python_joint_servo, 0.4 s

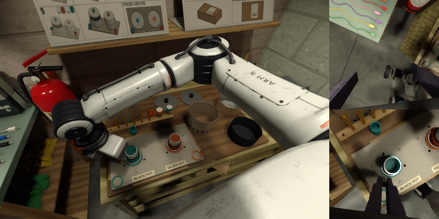R joints 89 5 -100 98 81 -88 141, 397 15 866, 13 -13 -98, -73 -68 -1, 10. L joints 146 68 -112 106 -61 114 -115, 350 360 1158, 0 0 -100, 42 -91 0, 128. Torso joints 355. Base. Head -26 47. Camera 142 -35 1324, 61 -30 -73, -44 -90 0
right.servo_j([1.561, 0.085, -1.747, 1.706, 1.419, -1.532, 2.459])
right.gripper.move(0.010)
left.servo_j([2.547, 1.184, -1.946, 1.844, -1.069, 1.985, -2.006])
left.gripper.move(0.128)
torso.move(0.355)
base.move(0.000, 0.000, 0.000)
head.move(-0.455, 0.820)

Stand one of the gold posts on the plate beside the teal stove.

right.servo_j([1.546, 0.080, -1.757, 1.703, 1.404, -1.523, 2.463])
right.gripper.move(0.000)
